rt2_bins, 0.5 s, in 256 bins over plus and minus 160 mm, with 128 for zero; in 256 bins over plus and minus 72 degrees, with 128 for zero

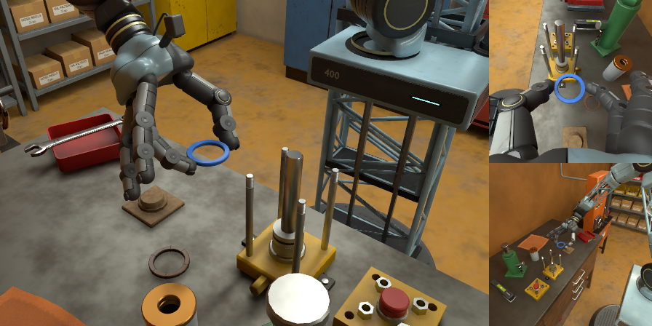R 637 -12 1056, 9 77 -63, 100 -10 2, 55, tips 0 -41 176, 30 110 168, 0 37 178, -30 109 168. Base. Camera 1010 342 1398, -65 -49 -58, -61 79 0

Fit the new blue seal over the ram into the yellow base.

0 119 202 169 129 128 129 189 128 128 128 128 128 128 128 128 128 128 128 128 128 128 128
